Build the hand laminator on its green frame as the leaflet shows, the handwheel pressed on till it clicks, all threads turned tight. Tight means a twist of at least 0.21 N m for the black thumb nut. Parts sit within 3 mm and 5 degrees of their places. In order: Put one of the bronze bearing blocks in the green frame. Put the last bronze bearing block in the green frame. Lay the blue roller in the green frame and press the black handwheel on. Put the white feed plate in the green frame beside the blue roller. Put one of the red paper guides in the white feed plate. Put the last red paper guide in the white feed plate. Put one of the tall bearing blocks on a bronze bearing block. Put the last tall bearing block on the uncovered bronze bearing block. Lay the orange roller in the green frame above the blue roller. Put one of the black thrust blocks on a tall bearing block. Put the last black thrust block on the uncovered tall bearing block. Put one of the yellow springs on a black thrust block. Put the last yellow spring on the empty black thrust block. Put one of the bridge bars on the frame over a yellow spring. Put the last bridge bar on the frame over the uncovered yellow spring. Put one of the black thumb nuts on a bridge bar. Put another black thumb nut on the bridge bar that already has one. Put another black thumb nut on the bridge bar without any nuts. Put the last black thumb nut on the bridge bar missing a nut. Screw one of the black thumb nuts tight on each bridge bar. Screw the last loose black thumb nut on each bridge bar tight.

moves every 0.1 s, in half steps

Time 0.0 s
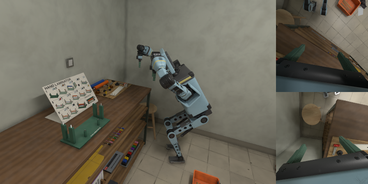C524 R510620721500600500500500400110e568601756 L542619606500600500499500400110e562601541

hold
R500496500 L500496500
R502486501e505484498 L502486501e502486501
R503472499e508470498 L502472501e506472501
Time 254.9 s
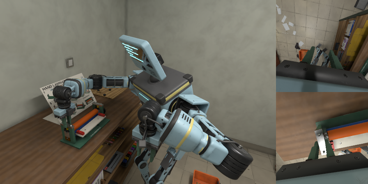C524 R403643442499600501538499592021e429600513 L514625371500600500413500549048e583597347

R500502500500500500510
R500502500500500500508
hold
hold
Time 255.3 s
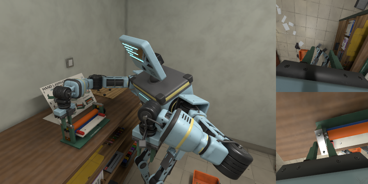C524 R403644442499600501538499592029e429600513 L514625371500600500413500549048e583597347

hold
hold
R500482500
R498462504500500500515
R492446523500498500500
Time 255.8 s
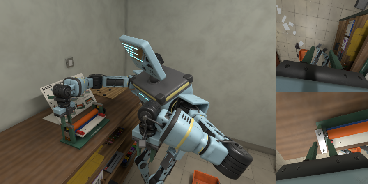C524 R402640442499600501538499592039e429598513 L514625371500600500413500549048e583597347

R487442550500496500500
R477452585500492500500
R470466613498488499500
R467478627498488499500e487490618
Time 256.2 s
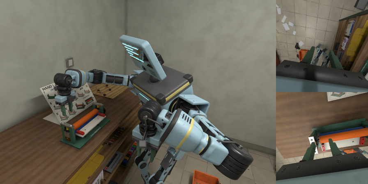C524 R398630459499600500533500594044e426594528 L514625371500600500413500549048e583597347

R470480629500488500500e496484614
R476482630503488499500e506488612
R481484630501488498500e513496609
R483486631500488500500
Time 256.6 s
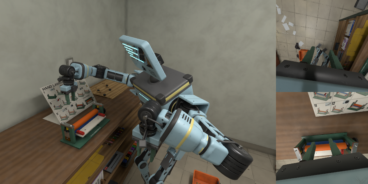C524 R393626487500600500524500597044e427592553 L514625371500600500413500549048e583597347

R486490633500488500500
R493492632500488500500
R500494633501488498500
R504496633503488499500
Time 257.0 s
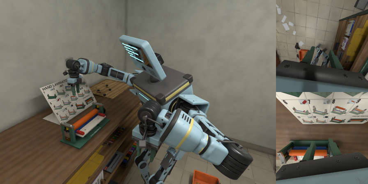C524 R392624516500600500515501599044e434595576 L514625371500600500413500549048e583597347

R509498632502488501500
R515498630500488500500
R518500632501488498500
R524500630501488498500
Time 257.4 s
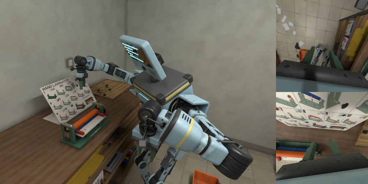C524 R396624545500600500506500600044e447599594 L514625371500600500413500549048e583597347

R528500626500488500500
R527500607500490500500
R525502586503492499500
R524502574503492499500
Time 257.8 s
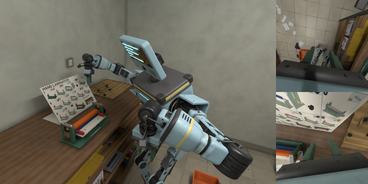C524 R402624568500600500498500600044e460602606 L514625371500600500413500549048e583597347

R528516583500492500500e562508537
R536540598500490500500e584506547
R542562604500490500500
R544576600500490500500
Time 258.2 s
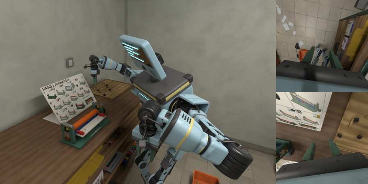C524 R410632588500600500491500600044e477603615 L514625371500600500413500549048e583597347

R542586592500492500500
R539592584500492500500
R538586574500492500500e562508515
R532576564502494501500e547510509
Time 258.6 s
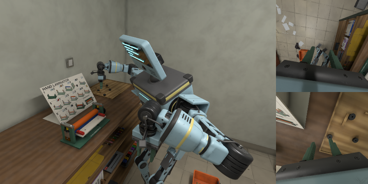C524 R419651606500600499485501599044e494604620 L514625371500600500413500549048e583597347

R523558546502496501500e531506505
R517540532
R509522518500498500500
hold
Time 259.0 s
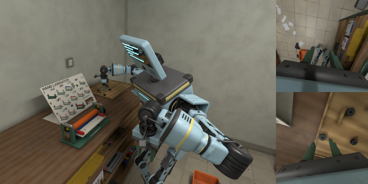C524 R422661613500600500483500598044e499605621 L514625371500600500413500549048e583597347

hold
R500502500500500500494
R502516501
R501534503
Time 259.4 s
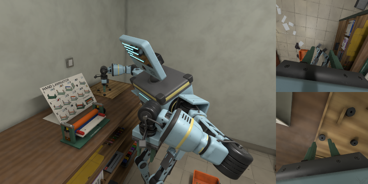C524 R423662614500600500482500598038e499605621 L514625371500600500413500549048e583597347

R501544503
R500548500e500510500
R500540500
R500528500
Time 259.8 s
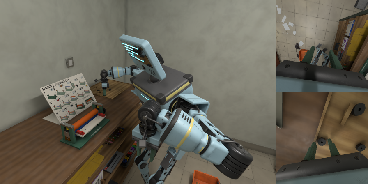C524 R423672614500600500482500598038e499606621 L514625371500600500413500549048e583596347

R500514500
hold
hold
hold
R500500500502502501462
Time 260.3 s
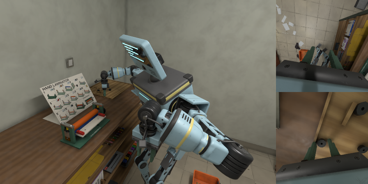C524 R423673614500600500482500598038e498606621 L514625371500600500413500549048e583597347

hold
R500500500500500500500
hold
hold
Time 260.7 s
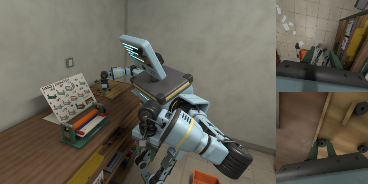C524 R423673614500600500483500599027e498606621 L514625371500600500413500549048e583597347

hold
R500484500
R499464497
R498442487
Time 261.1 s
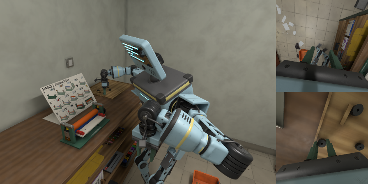C524 R423670614500600500483500599027e499606621 L514625371500600500413500549048e583597347

R493424474500498500500e494496499
R486412450500496500500e481498497
R481410424500494500500e463496494
R480412410500492500500e447496490
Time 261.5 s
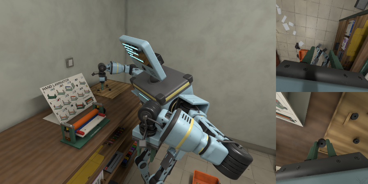C524 R419649601499600500479499598027e495605620 L514625371500600500413500549048e583597347

R479418403498492499500
R478428396498492499500
R478440389501492498500
R479460382500490500500
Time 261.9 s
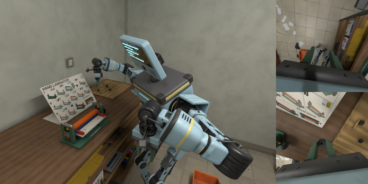C524 R414634578500600501473499596027e480603616 L514625371500600500413500549048e583597347

R480480376498490499500
R481494373498490499500
R482500371500490500500
R487502371500490500500
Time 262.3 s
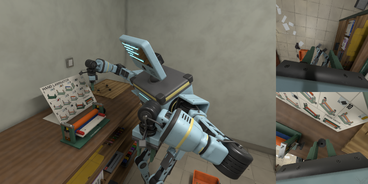C524 R410633551500600501466499594027e461602607 L514625371500600500413500549048e583597347

R490500370498490499500
R491500371497488501500e420496424
R494500370497488501500e425492415
R496500371500490500500e431494412
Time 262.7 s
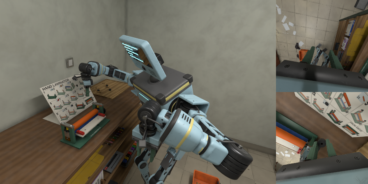C524 R408633523500600500458500591027e444602591 L514625371500600500413500549048e583597347

R499500370500490500500e436496403
R501500369500490500500e442494395
R503502370497490501500
R506500370497490501500e463482394
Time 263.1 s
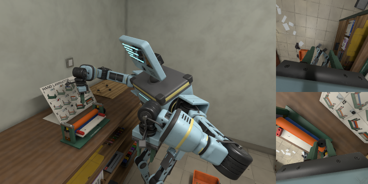C524 R408633495500600500452500588027e431601568 L514625371500600500413500549048e583597347

R509500371500490500500e471476392
R511500372500490500500e479478389
R513502373500490500500
R514496371497490501500
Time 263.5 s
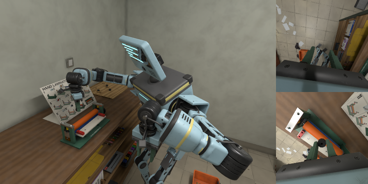C524 R410633467500600501445500584027e425596543 L514625371500600500413500549048e583597347

R517502378499490502500
R516502393499490502500
R513504412499492502500
R509510439
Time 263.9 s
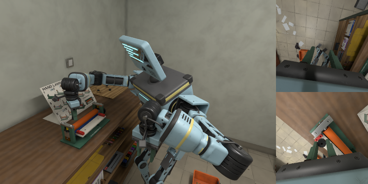C524 R413633445500600500440499580027e427595521 L514625371500600500413500549048e583597347

R505514464498498499500
R501508485498498499500
R500502496
hold
hold
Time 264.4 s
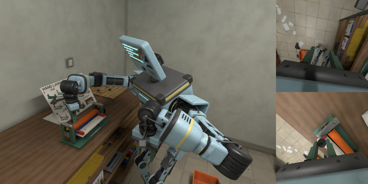C524 R413635442500600500439500579027e428596516 L514625371500600500413500549048e583597347

R491502495
R483504489502500501500
R482506486
R488508489
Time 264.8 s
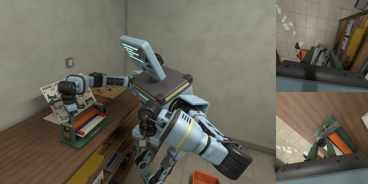C524 R411636440500600501439499579027e429596513 L514625371500600500413500549048e583597347

R493506496
R498502499
hold
hold
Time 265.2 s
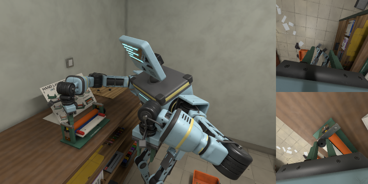C524 R410636440500600500439499579027e429596512 L514625371500600500413500549048e583597347

R500504500
R498508499
R498512499
R500512500
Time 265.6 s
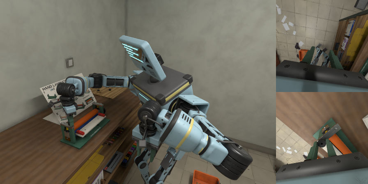C524 R410638439500600500439499579027e429597512 L514625371500600500413500549048e583597347

R500510500
R500504500
hold
hold
R500502500500524500500
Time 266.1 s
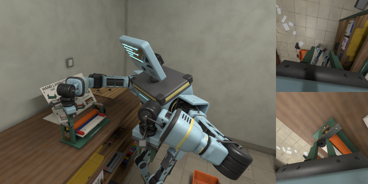C524 R410639439500600500441499580027e429597513 L514625371500600500413500549048e583597347

R500502500500550500500
R500502500500574500500
R500502500500592500500
R500502500500602500500
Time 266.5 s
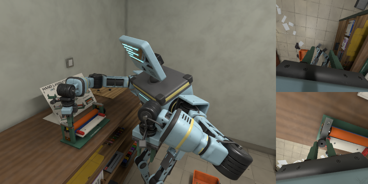C524 R410639439500600500495500600027e429598512 L514625371500600500413500549048e583597347

R499502502500600500500
R499502502500584500500
R499502502500564500510
R499500502500544500507
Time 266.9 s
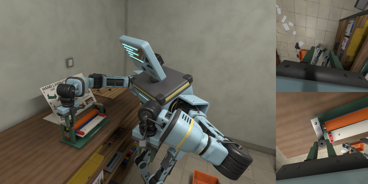C524 R410639439500600500550500587027e429598512 L514625371500600500413500549048e583597347

R498500504500526500500
R500500504500512500500
hold
R499500502
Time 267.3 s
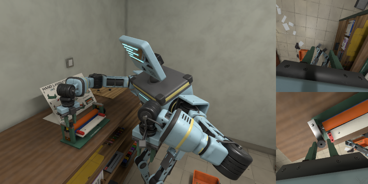C524 R410639440500600501557500582034e429598512 L514625371500600500413500549048e583597347

hold
hold
hold
hold
hold
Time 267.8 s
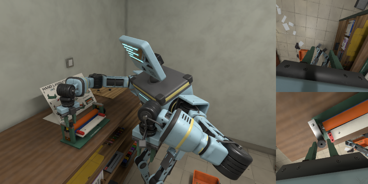C524 R410639439500600501557500582034e429598512 L514625371500600500413500549048e583597347

R500482500
R502466505500498500511
R509460534500488500500
R518468568500478500500
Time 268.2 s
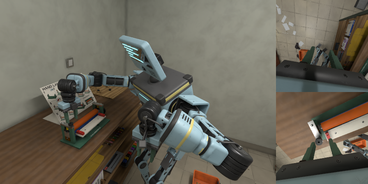C524 R411633442500600501554500584045e429595515 L514625371500600500413500549048e583597347

R524480601500468500500e479492604
R528492621500460500500e485484628
R531498630501458498500e494486635
R530502631501458498500
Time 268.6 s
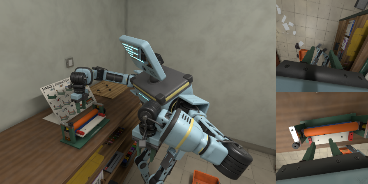C524 R417631469499600500526500597045e426593540 L514625371500600500413500549048e583597347

R527500632501456498500
R523500632501456498500
R518500632501456498500
R516500633501456498500
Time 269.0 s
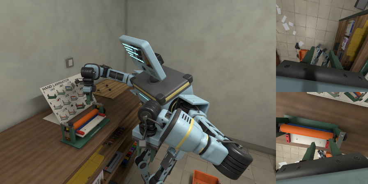C524 R423631498500600500493500600045e431596568 L514625371500600500413500549048e583597347

R512500635501456498500
R508500635500456500500
R503500635500454500500
R501502634503454499500
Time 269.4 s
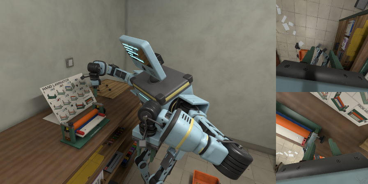C524 R424631527500600499461501592045e446600593 L514625371500600500413500549048e583597347

R497506634503456499500
R492510631502456501500
R487516631502456501500
R485520630500456500500
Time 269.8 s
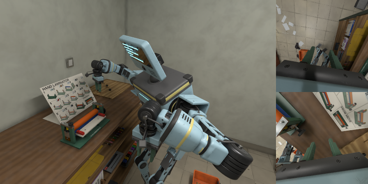C524 R423634555500600500434500575045e466603610 L514625371500600500413500549048e583597347

R481524630500456500500e581516543
R477526628502456501500
R474532626502456501500
R470536625503456499500
